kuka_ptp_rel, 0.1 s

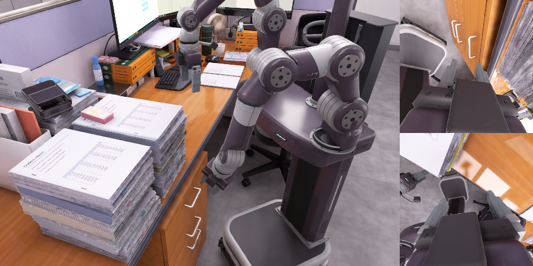R joints 10 -1 5 122 0 53 -10, 339 -237 546, 0 0 -100, 0 -100 0, 94. L joints -17 19 66 83 93 23 -45, 374 5 262, 9 -43 -90, 46 -78 42, 45. Torso joints 646. Camera 720 677 1008, -34 -75 -57, -91 42 0

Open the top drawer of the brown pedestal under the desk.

L: PTP_REL {A1 -0.60, A2 2.98, A3 4.44, A4 -6.30, A5 5.82, A6 2.24, A7 -2.69}
